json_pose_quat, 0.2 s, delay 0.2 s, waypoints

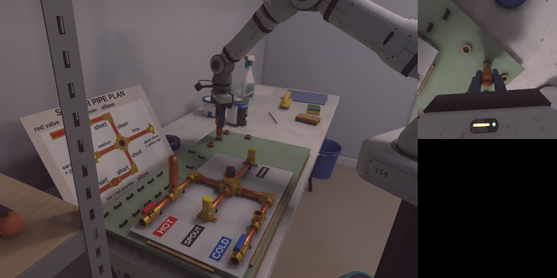R 237 -625 112, 0 0 -100, -24 -97 0, 25. Base. Camera 832 246 509, -49 -77 -40, -85 52 3
{"arm": {"position": [0.237, -0.625, 0.112], "rotation": [0.000, 0.993, -0.122, 0.000], "gripper": 0.025}, "base": [0.000, 0.000, 0.000]}

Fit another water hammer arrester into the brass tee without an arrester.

{"arm": {"position": [0.238, -0.625, 0.119], "rotation": [0.001, 0.993, -0.119, -0.001], "gripper": 0.000}}
